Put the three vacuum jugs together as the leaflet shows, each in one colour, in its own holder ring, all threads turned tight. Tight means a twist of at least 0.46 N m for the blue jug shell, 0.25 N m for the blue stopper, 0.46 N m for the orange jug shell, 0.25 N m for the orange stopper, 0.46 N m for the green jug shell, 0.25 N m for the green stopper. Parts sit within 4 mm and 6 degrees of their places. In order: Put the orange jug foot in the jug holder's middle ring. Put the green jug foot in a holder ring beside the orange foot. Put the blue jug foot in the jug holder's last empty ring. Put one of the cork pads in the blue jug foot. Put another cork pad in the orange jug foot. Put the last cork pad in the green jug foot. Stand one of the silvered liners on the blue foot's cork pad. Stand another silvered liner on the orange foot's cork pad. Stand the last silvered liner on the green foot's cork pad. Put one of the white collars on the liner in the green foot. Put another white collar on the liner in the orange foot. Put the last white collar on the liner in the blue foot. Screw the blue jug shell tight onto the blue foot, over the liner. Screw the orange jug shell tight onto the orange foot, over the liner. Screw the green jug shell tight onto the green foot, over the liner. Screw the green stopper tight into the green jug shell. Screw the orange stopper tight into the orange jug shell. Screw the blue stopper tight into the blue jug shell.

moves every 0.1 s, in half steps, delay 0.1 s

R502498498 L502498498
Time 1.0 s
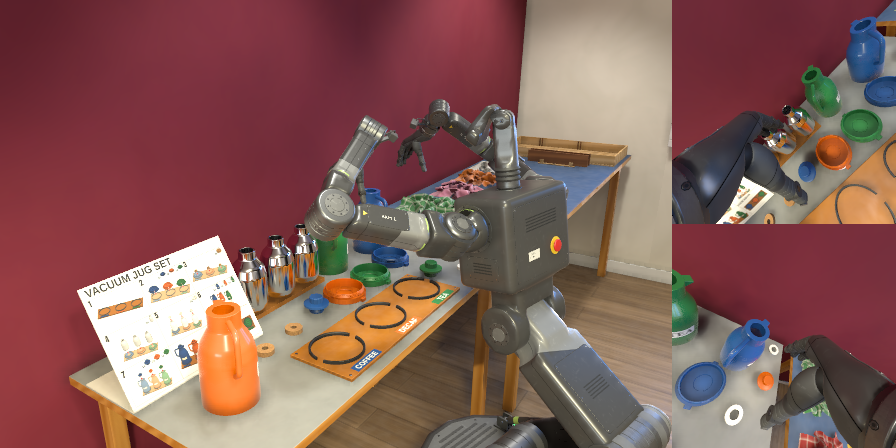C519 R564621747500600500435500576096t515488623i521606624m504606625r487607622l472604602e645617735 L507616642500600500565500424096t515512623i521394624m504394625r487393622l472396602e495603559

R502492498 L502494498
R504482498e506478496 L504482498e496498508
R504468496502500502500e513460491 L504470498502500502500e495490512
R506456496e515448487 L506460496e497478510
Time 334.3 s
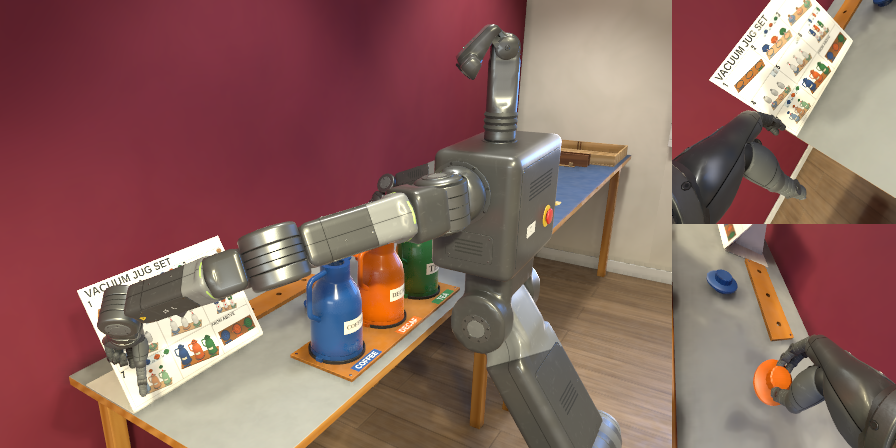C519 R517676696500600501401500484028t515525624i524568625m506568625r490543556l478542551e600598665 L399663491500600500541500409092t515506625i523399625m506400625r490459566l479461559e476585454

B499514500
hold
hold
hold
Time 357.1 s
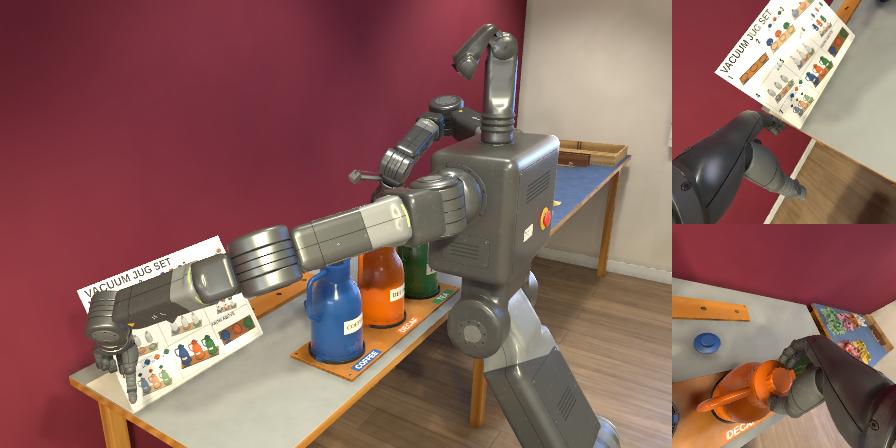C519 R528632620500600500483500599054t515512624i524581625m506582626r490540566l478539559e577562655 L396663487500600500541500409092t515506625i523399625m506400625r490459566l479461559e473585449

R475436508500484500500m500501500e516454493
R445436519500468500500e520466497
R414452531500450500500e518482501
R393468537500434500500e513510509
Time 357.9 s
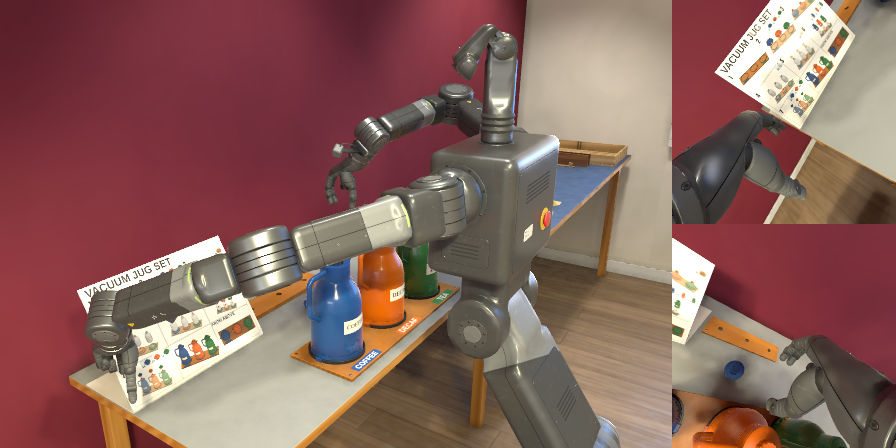C519 R499617629501600500428501569062t515508624i524585625m506585625r490540566l478539559e583556656 L396663487500600500541500409092t515506625i523399625m506400625r490459566l479461559e473585449

R434568524500414502500e492550507
R455582517500418504500e492558507
R471586510498424504500e492558505
R484584507498430502500e490560503
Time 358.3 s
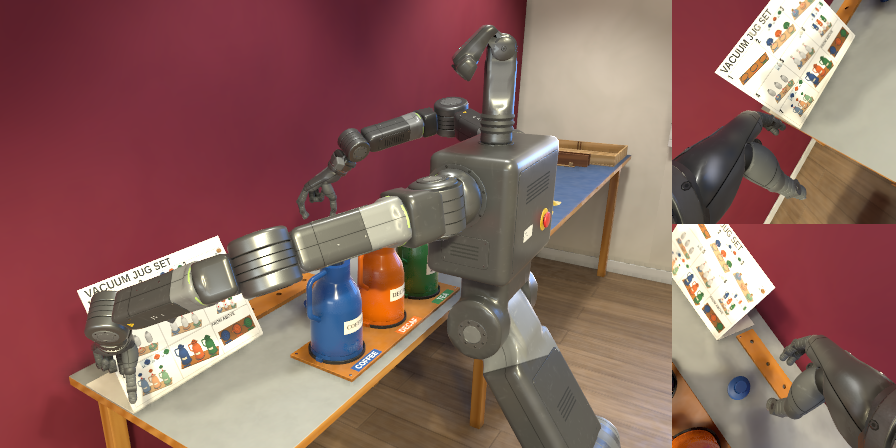C519 R484629634502600501401501516062t515508624i524585625m506585625r490540566l478539559e581566657 L396663487500600500541500409092t515506625i523399625m506400625r490459566l479461559e473585449

R494586504498434502500
R498588502500434502500e486592495
R500594500500432502500e481616485
R502606500500428502500e472626470
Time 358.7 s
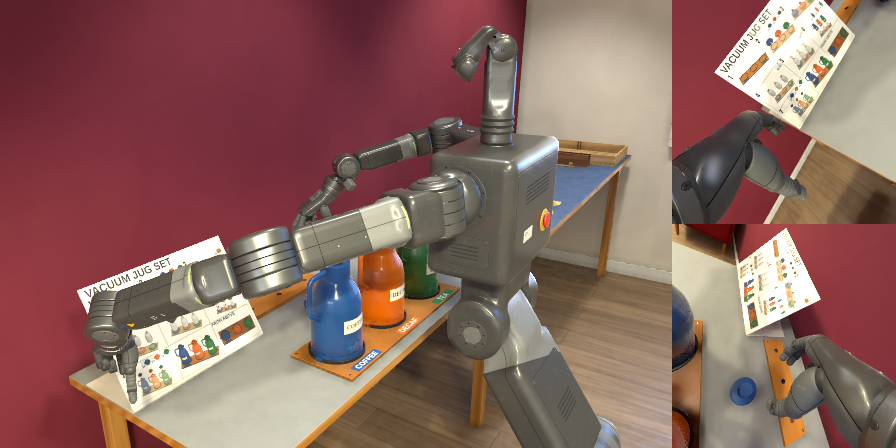C519 R481647635501600501405501468062t515508624i524585625m506585625r490540566l478539559e578581657 L396663487500600500541500409092t515506625i523399625m506400625r490459566l479461559e473585449

R504614500500430500500e459608457
R504606500500440502500
R504588500500452502500
R504564500500470502500
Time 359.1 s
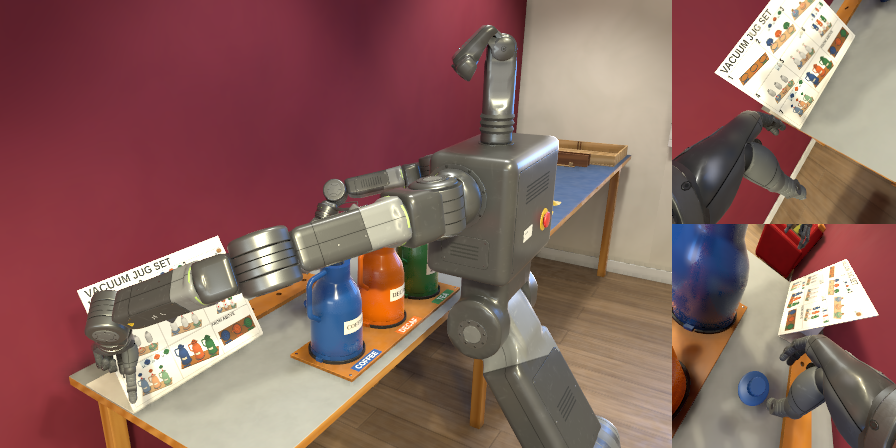C519 R481669635501600500430500428062t515508624i524585625m506585625r490540566l478539559e570603649 L396663487500600500541500409092t515506625i523399625m506400625r490459566l479461559e473585449

R504538500502482500500
hold
R502502500
hold
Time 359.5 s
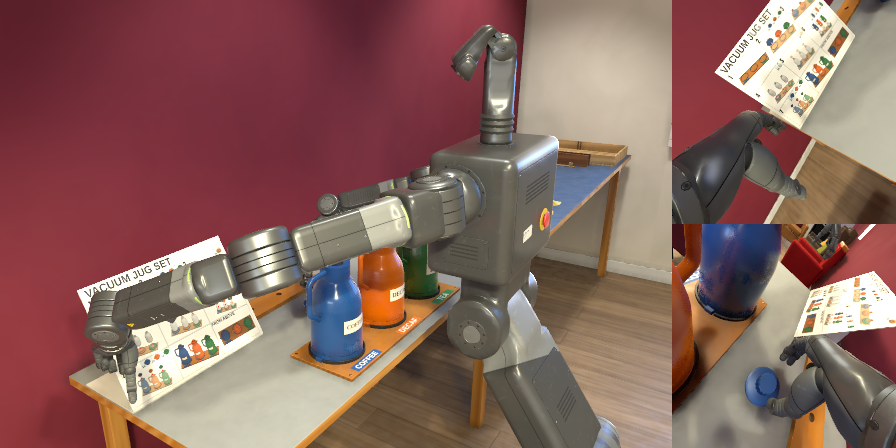C519 R481679635501600500442500418062t515508624i524585625m506585625r490540566l478539559e565608644 L396663487500600500541500409092t515506625i523399625m506400625r490459566l479461559e473585449

hold
hold
R502508502
R502520502
R502532502498500502500
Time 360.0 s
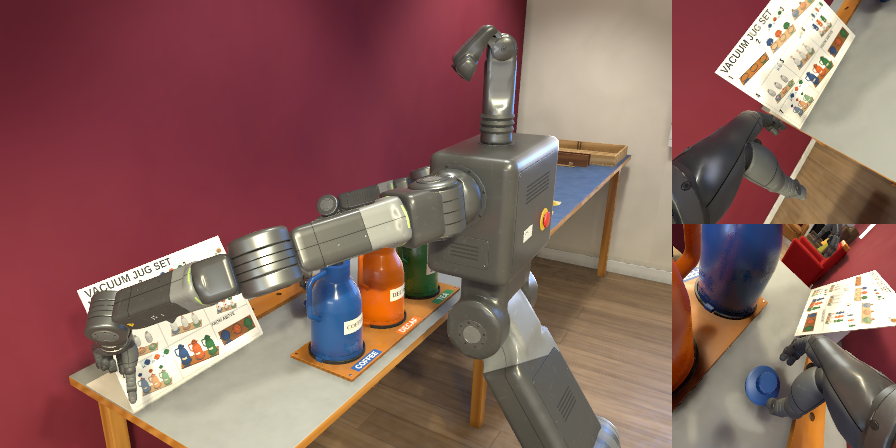C519 R481680635500600501442501418062t515508624i524585625m506585625r490540566l478539559e565608644 L396663487500600500541500409092t515506625i523399625m506400625r490459566l479461559e473585449

R500534502
R500534502
R500532500
R502526502
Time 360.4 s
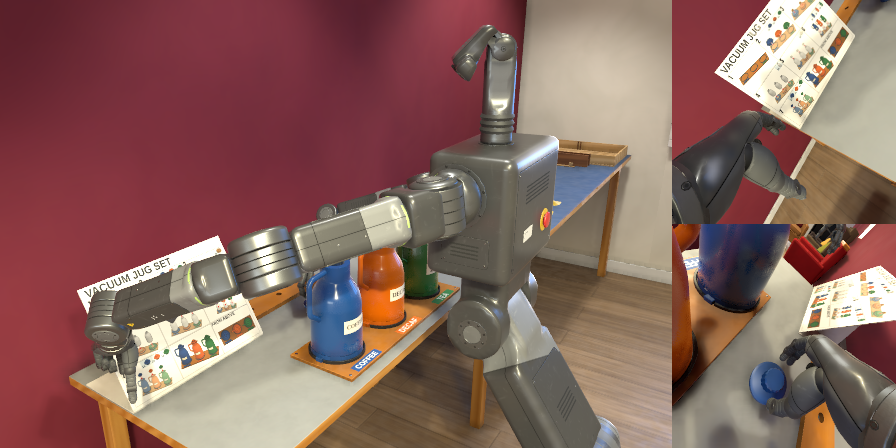C519 R481688635500600500442500418062t515508624i524585625m506585625r490540566l478539559e562612640 L396663487500600500541500409092t515506625i523399625m506400625r490459566l479461559e473585449

R502518500
R504508500
hold
R502498500
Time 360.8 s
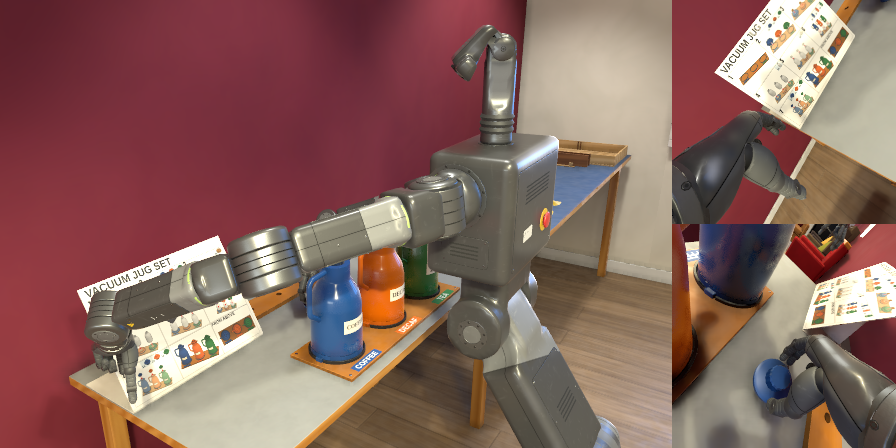C519 R481691635500600500442500418062t515508624i524585625m506585625r490540566l478539559e560615637 L396663487500600500541500409092t515506625i523399625m506400625r490459566l479461559e473585449

hold
R502498500
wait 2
Rt500506500i500494500m500495500
hold
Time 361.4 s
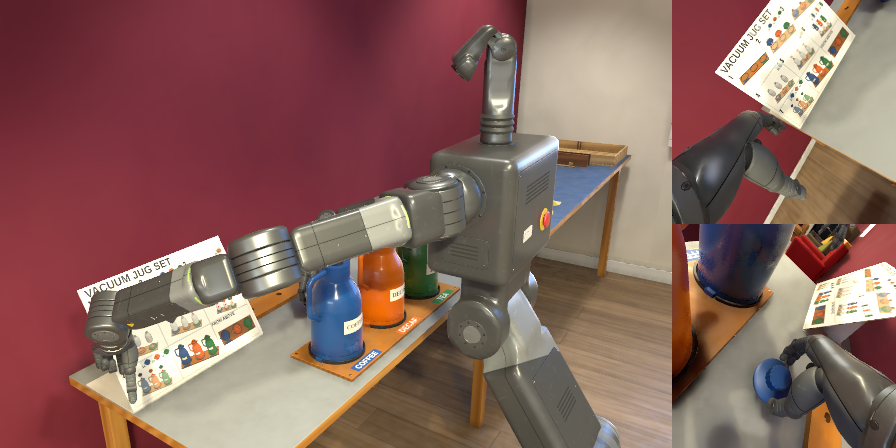C519 R481691635500600500442500418062t515508624i524585625m506585626r490540566l478539559e560615637 L396663487500600500541500409092t515506625i523399625m506400625r490459566l479461559e473585449

Rm500495500
Rt500504500i500495500m500495500
Rt500504500i500495500m500495500
Rt500504500i500495500m500495500
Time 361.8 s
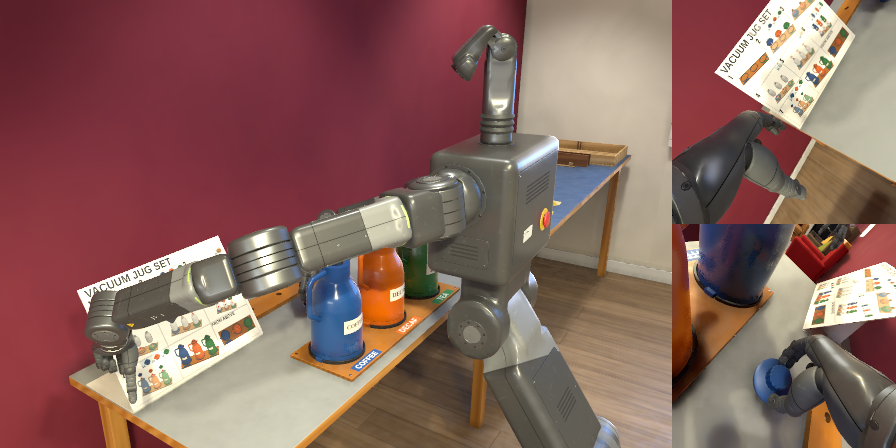C519 R481691635500600500442500418048t515515624i524577625m506578626r490540566l478539559e560615637 L396663487500600500541500409092t515506625i523399625m506400625r490459566l479461559e473585449

Rt500504500i500496500m500495500
Rt500504500i500496500m500495500
Rt500504500i500496500m500494500
Rt500504500i500496500m500494500
